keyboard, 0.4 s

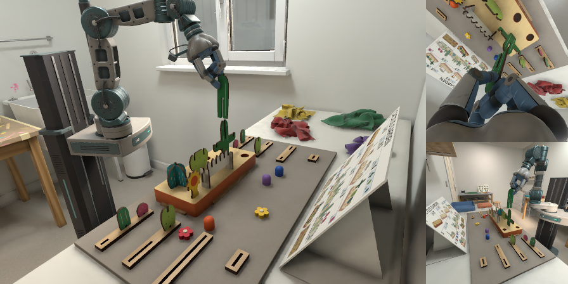R 6 159 866, 39 88 -26, 56 0 83, 2, tips 0 -9 157, -23 0 96, 0 11 159, 16 0 126. Base. Camera 477, -2 39 92, 100 6 0

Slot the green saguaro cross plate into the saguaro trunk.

> a2 f4 s1 i2 q2 l2 x2
